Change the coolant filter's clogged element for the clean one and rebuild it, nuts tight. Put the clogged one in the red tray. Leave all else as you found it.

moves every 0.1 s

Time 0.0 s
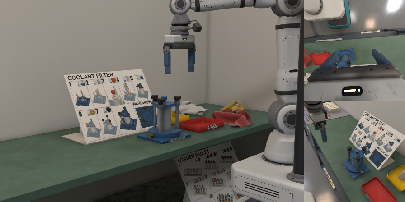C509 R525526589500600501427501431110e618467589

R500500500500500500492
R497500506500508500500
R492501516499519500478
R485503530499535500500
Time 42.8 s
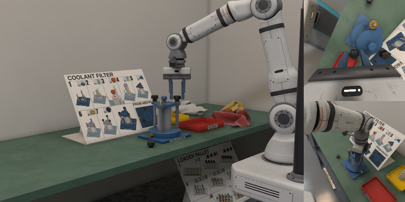C509 R525558642500600500403500526036e602469599

R500500500500561500500
R500500500500561500500
R500500500500558499500
R500500500500538500500
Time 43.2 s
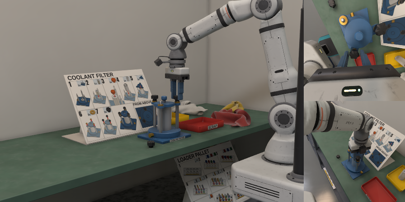C509 R525558642500600500456500590036e602469599

R500500500500515500500
hold
hold
R500499500500499500484
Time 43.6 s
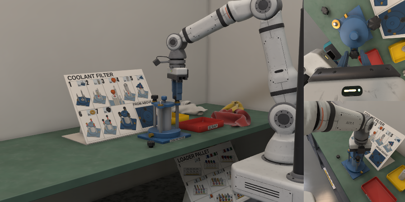C509 R525558642500600500468500595036e602469599

R501499499500495500500
R500500500500475500500
R500500500500453500500
R500500500500441501500
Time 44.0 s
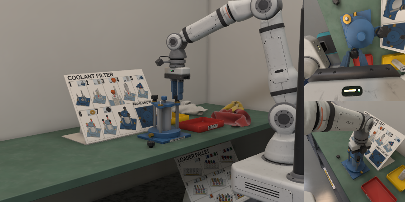C509 R525558642500600500431500572025e602469599

R500500500500439501500
R500500500500438501500
R500500500500438500500
R500500500500438501500
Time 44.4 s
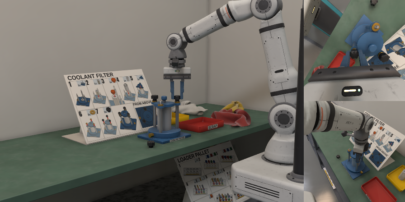C509 R526558642500600500400500494025e602469599

R500500500500438501500
R500500500500438501500
R500500500500438501500
R500500500500438501500
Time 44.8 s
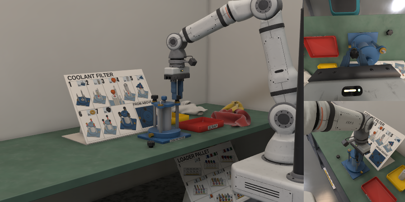C509 R526558642501600500440501420025e602469599

R500500500500439501500
R499500500499439501500
R499500500499438501500
R499500500499438501500
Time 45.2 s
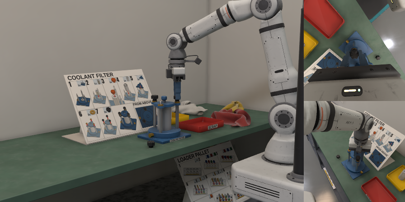C509 R526558642501600500523500403025e602469599

R499500500500438501500
R499500500500438501500
R500500500499438501500
R500500500499438501500
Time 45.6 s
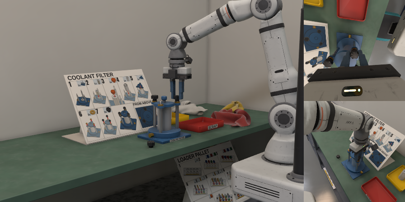C509 R526558642501600500589500455025e602469599

R500500499499438501500
R500500499500438501500
R500500499500439501500
R500500499499439501500
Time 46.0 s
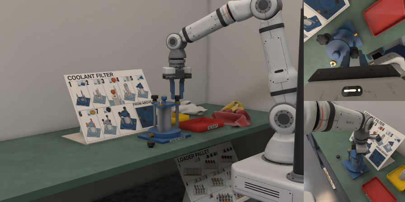C509 R525558642501600501592499539025e602469599

R500500499499442501500
R500500500499462501500
R500500500499484501500
hold
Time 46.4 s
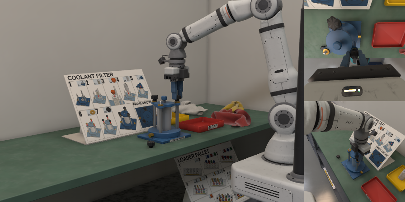C509 R525558642501600500566499575025e602469599

hold
R500500500499501501511
R500500500499506501500
R500500500500525500500
R500500500500547500500
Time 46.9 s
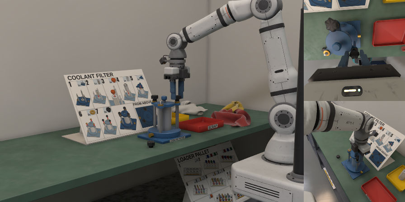C509 R526558642500600500576500565036e602469599

R500500499500559500500
R500500500500562500500
R500499500500562499500
R500500500499561499500
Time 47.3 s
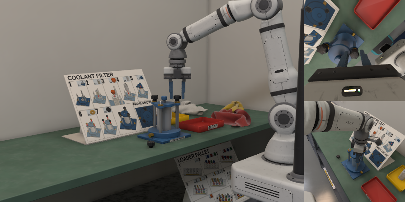C509 R525558642500600500599500486036e602469599

R500500500500561500500
R500500500500562500500
R500499499500562499500
R500500500500562499500
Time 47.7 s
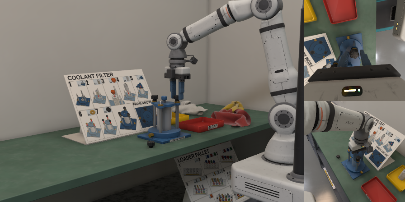C509 R525558642500600500553500415036e603469599

R500500500500562499500
R500500500500562500500
R500500500500561500500
R500500500500561500500
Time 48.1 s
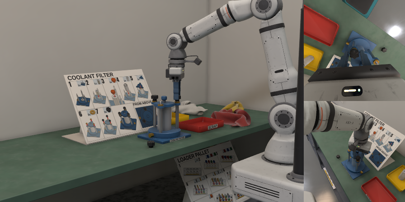C509 R525558642500600500470500405036e603469599

R500500500499562499500
R500499500499562499500
R500500500500562500500
R500500500500561500500
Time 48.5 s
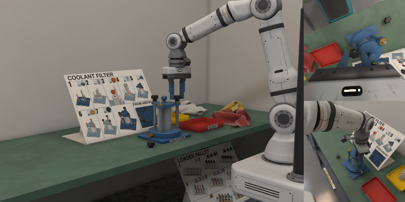C509 R525558642500600500408500462036e602469599

R501500500500561500500
R500500500500562499500
R500500500500562499500
R500499499500562499500
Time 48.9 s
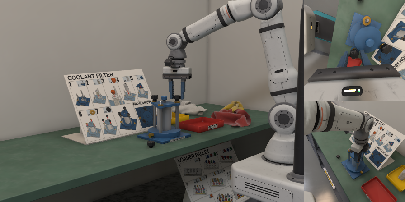C509 R525558642500600500411500546036e602469599

R500499500500562500500
R500500500500558500500
R500500500500537500500
R500500500500515500500
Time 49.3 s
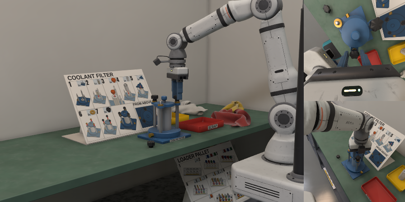C509 R525558642500600500466500594036e602469599

hold
hold
R500500500500499500484
R500500500500495500500
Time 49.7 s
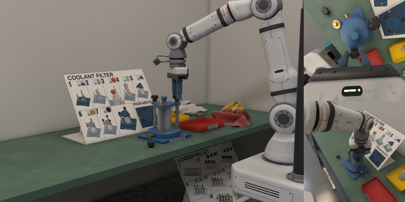C509 R525558642500600500468500595035e603469599

R500500500500475500500
R500500500500453500500
R500500500500441500500
R500500500500439501500
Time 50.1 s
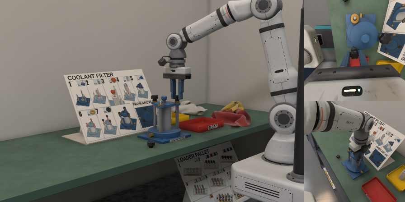C509 R525558642500600500417500556025e602469599

R500500500500438501500
R500500500500438501500
R500500501500438501500
R500500501500438501500
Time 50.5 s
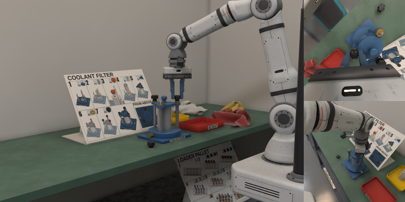C509 R526558642501600500404501473025e602469599

R500500501500438501500
R499500500500438501500
R499500500500438501500
R499500500500438501500
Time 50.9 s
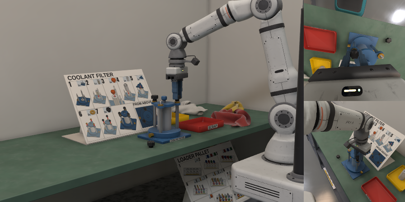C509 R526558642501600500459501409025e602469599

R499500500499439502500
R499500500499439502500
R499500500499438501500
R499500500500438501500
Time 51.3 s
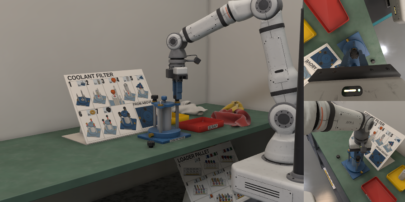C509 R526558642501600500543500410025e602469599

R499500499500438501500
R499500499500438501500
R499500499499438501500
R499500499499438501500
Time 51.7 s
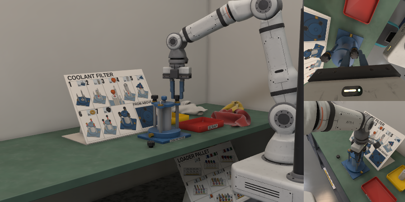C509 R526557642501600500597499475025e602469599

R499499499499438501500
R500499499499438501500
R500499499499439501500
R500499499499443501500
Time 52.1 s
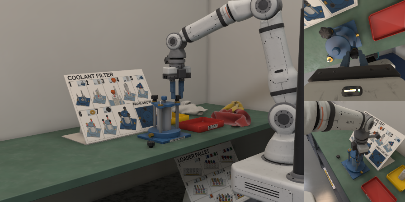C509 R525557642501600500582499557025e602469599

R500500499499462501500
hold
hold
hold
R500500499499500501511
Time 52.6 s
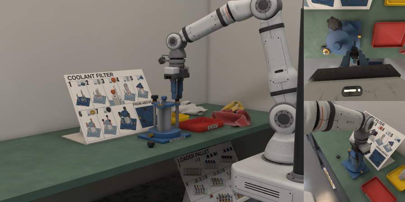C509 R525557642501600500566499575025e602469599

R500500499500505501500
R500500499500525500500
R500499500499547500500
R500500500499559500500
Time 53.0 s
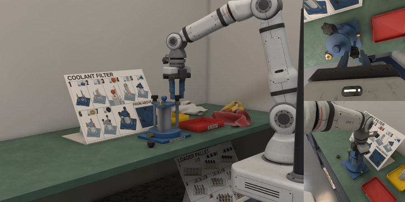C509 R525557642500600500587500549036e602469599

R500500500500562500500
R500500500500562499500
R500499500500561499500
R501500500500561499500
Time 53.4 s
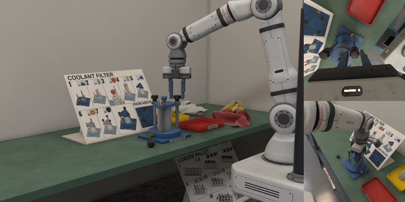C509 R525557642500600500594500465036e602469599

R500500500500562500500
R500500500500562500500
R500500500500562499500
R500500500500562499500
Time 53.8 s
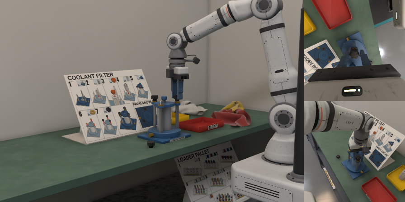C509 R525557642500600500534500406036e603469599

R500500500500562499500
R500499500500561500500
R500499500500561500500
R500500500500562500500
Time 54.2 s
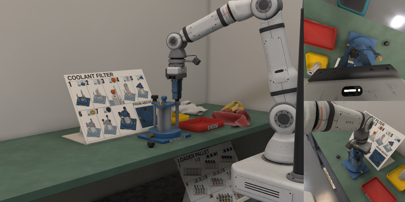C509 R525557642500600500450500413036e603469599

R500500500499562500500
R500500500499562500500
R501500500500562499500
R500500500500562499500
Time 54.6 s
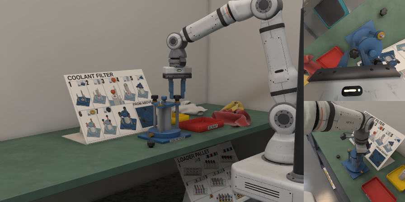C509 R526557642500600500401500483036e603469599

R500500500500561500500
R500499500500561500500
R500499500500562499500
R500500500500562499500
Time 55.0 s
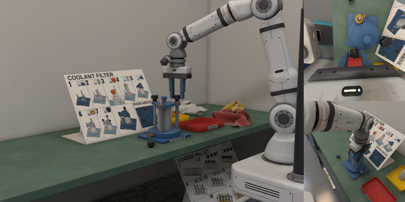C509 R525557642500600500423500564036e602469599

R500501500500558500500
R500500500500537500500
R500499500500515500500
hold
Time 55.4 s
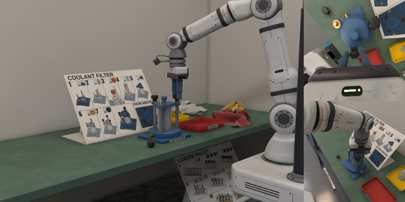C509 R525557642500600500468500595036e602469599

hold
R500500500500499500484
R500500500500495500500
R500500500500475500500
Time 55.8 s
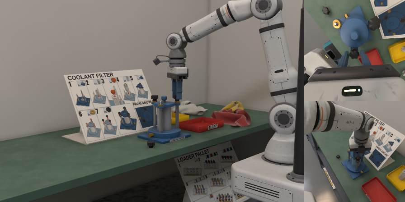C509 R525557642500600500466500594032e602469599

R501500500500453501500
R500500500500441501500
R500500500500439501500
R500500500500438501500
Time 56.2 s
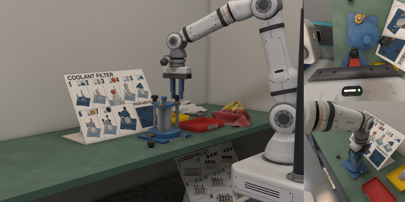C509 R525557642500600500412500547025e603469599

R500500500500438501500
R500500500500438501500
R500500500500438501500
R500500500500438501500
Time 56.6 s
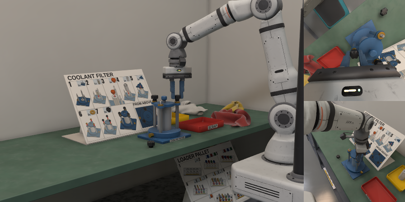C509 R526557642501600500407501462025e602469599

R500500500500438501500
R499500500500438501500
R499500500499438501500
R499500500499439501500
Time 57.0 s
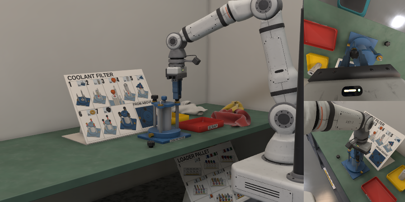C509 R526557642501600500469501405025e602469599

R499500500499439501500
R499500500499438501500
R499500500499438501500
R499500500499438501500
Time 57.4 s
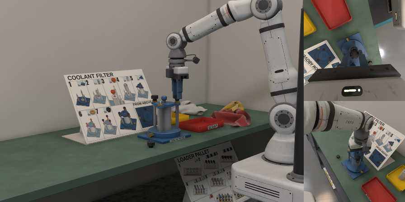C509 R526557642501600501553500415025e602469599

R499500499499438501500
R499500499499438501500
R499500499499438501500
R500500499499438501500
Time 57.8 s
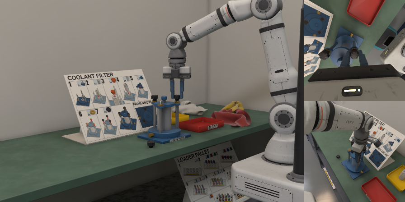C509 R526557642501600501599499486025e602469599

R500500499499439501500
R500500499499439501500
R500500499499442501500
R500500499499462501500
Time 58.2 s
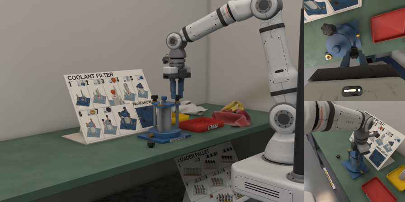C509 R525557642501600501576499565025e603469599

hold
R500500499499497501500
hold
hold
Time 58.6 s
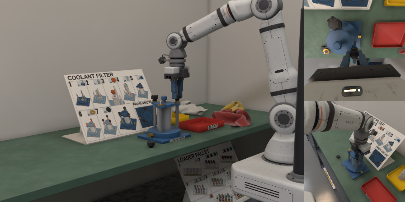C509 R525557642500600501566499575025e603469599

R500500499499501500511
R500500499499505500500
R500500499499525500500
R500500500499547500500
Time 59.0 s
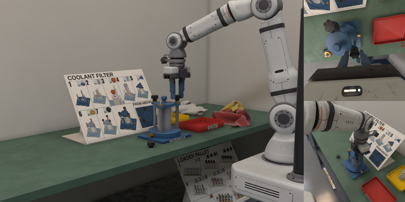C509 R525557641500600500581500558036e603469599

R500499501500560500500
R500499500500562500500
R500500499500562499500
R500500500500561499500
